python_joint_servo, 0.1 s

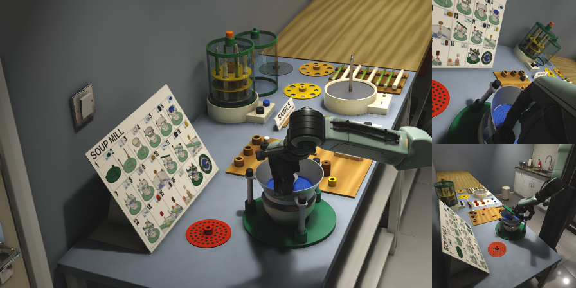R joints -43 14 99 -42 -108 77, 521 230 165, 3 -2 -100, 65 -76 4, 10, tips 22 36 128, 24 76 130, 8 54 76, -14 51 68. Torso joints 826. Base. Camera -67 1457 1059, 46 -74 -49, -86 -50 -6
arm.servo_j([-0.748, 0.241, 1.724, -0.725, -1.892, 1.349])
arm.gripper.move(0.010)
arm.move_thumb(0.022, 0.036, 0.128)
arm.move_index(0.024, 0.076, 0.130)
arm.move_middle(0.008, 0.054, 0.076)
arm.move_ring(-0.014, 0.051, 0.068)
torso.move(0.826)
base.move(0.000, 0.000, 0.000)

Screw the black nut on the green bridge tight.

arm.servo_j([-0.749, 0.277, 1.680, -0.731, -1.962, 1.439])
arm.gripper.move(0.000)
arm.move_thumb(0.023, 0.046, 0.124)
arm.move_index(0.026, 0.066, 0.126)
arm.move_middle(0.008, 0.055, 0.076)
